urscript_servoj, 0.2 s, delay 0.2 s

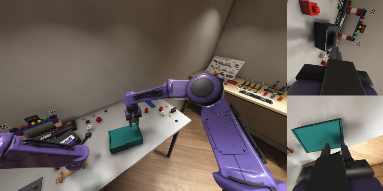R joints 127 11 39 86 -24 -70 62, 541 -88 158, 0 0 -100, 3 -100 0, 36. L joints 129 18 18 123 18 87 37, 540 305 134, 72 54 -44, 35 26 90, 0. Torso joints 800. Base. Camera 133 -27 682, 77 -24 -58, -30 -95 0
servoj([2.2113, 0.1853, 0.6782, 1.4980, -0.4196, -1.2209, 1.0809]) # right
rq_move(158) # right
servoj([2.2563, 0.3187, 0.3152, 2.1381, 0.3072, 1.5181, 0.6520]) # left
rq_move(254) # left
set_torso([0.800])
set_base([0.000, 0.000, 0.0000])

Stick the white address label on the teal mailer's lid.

servoj([2.2123, 0.1852, 0.6781, 1.4995, -0.4205, -1.2196, 1.0816]) # right
servoj([2.4472, 0.4017, 0.2782, 2.3091, 0.1380, 1.3447, 0.6140]) # left
rq_move(255) # left
set_base([0.000, 0.000, -0.0002])
